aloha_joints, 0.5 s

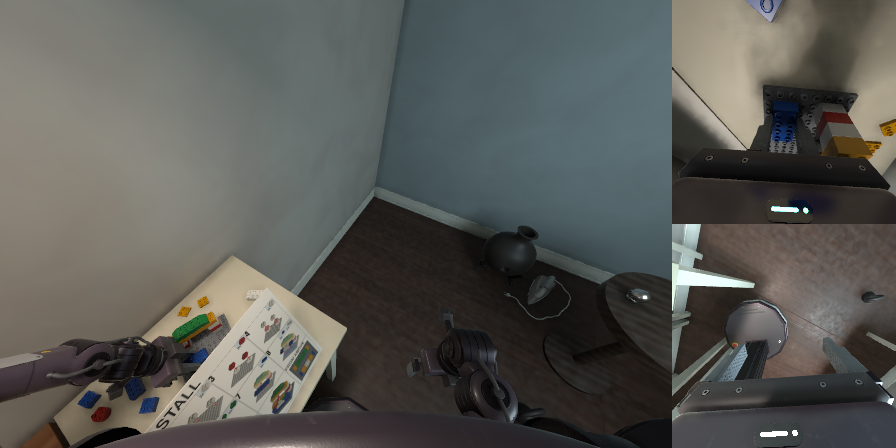R joints -42 -7 8 130 -5 -88 -6, 242 -250 117, 0 0 -100, 0 -100 0, 110. L joints 65 82 -129 97 -14 3 47, 293 413 34, 19 -24 -95, 79 61 0, 30. Torso joints 944. Base. Camera 131 1 803, 67 -1 -75, -2 -100 0
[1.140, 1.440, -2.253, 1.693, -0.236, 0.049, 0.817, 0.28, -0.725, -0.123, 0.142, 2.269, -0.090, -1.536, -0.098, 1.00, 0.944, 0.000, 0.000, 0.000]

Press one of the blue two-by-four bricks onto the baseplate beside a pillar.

[1.015, 1.399, -2.158, 1.640, -0.208, 0.059, 0.821, 0.18, -0.722, -0.113, 0.135, 2.264, -0.088, -1.536, -0.087, 1.00, 0.945, 0.000, 0.000, 0.001]
